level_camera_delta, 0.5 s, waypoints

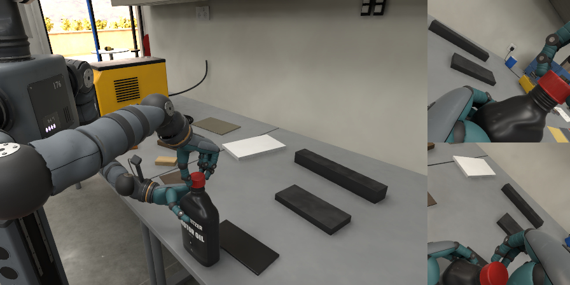R -50 350 579, 0 100 0, 67 0 75, 33, tips 15 23 124, 24 70 125, 6 71 125, -10 43 56, -22 42 51. L -54 459 585, 60 26 -76, -78 0 -62, 51, tips 15 -13 124, 21 -79 125, 4 -80 125, -13 -79 122, -28 -78 109. Camera 588, -1 41 91, 100 3 0

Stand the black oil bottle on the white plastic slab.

R500514500500500500485t501513498i498495499m501493498r500500500l500500500 L500502500500500501485t500466491i499519497m500510498r500504499l500503500
